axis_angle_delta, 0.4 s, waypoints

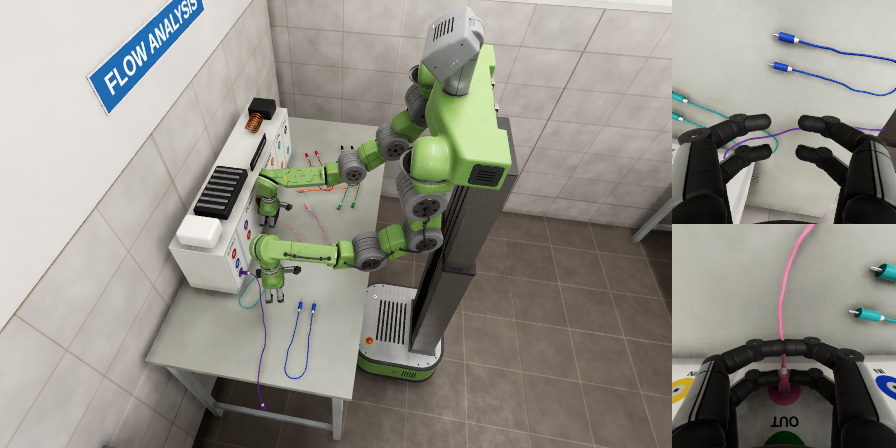R 622 -36 52, 10 -1 -99, -1 100 -1, 0, tips 19 -4 128, 18 4 129, -18 11 129, -18 -11 129. L 487 315 137, 0 0 -100, -24 97 0, 26, tips 18 21 130, 18 -21 131, -18 -21 131, -18 21 130. Base. Camera 182 906 1284, 11 -62 -78, -98 -18 0

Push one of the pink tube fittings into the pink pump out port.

right position: -0.4 0.0 0.8; rotation: -0.01 -1.00 -0.05 0.1; gripper: 2.6; thumb: 0.0 -1.9 0.4; index: 0.0 1.8 0.2; middle: 0.0 1.1 0.2; ring: 0.0 -1.0 0.2
left position: -0.1 0.0 0.1; rotation: -0.03 -0.21 -0.98 0.9; gripper: 2.6; thumb: 0.0 0.0 -0.1; index: 0.0 0.0 0.0; middle: 0.0 0.0 0.0; ring: 0.0 0.0 0.0
base: 0.0 0.0 0.0
